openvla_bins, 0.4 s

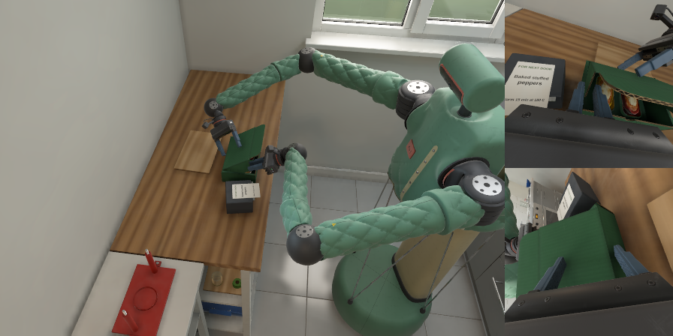R -97 -86 1681, 39 92 -9, -75 37 55, 90. L -4 -8 1590, -87 24 43, 12 -75 65, 17. Base. Camera 1274, 0 -68 -73

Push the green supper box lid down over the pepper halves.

128 128 128 128 128 128 208 188 110 103 125 136 121 40 128 128 128
